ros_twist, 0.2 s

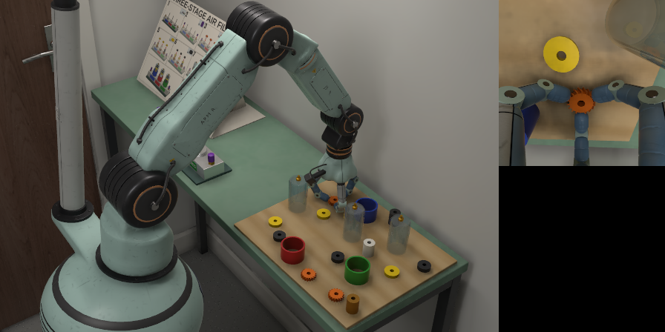R 484 -2 860, 0 0 -100, 44 90 0, 30, tips 0 -24 132, 19 11 133, -20 11 132. Base. Camera -465 -1045 1991, 45 67 -59, 83 -56 -1

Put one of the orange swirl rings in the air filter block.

twist: {linear: {x: 0.000, y: 0.000, z: 0.000}, angular: {x: 0.00, y: 0.00, z: 0.00}}
gripper: {position: 0.014}
thumb: {thumb_x: 0.000, thumb_y: 0.006, thumb_z: -0.007}
index: {index_x: -0.009, index_y: -0.006, index_z: -0.006}
middle: {middle_x: 0.010, middle_y: -0.005, middle_z: -0.006}
cmd_vel: {linear: {x: 0.000, y: 0.000}, angular: {z: 0.00}}
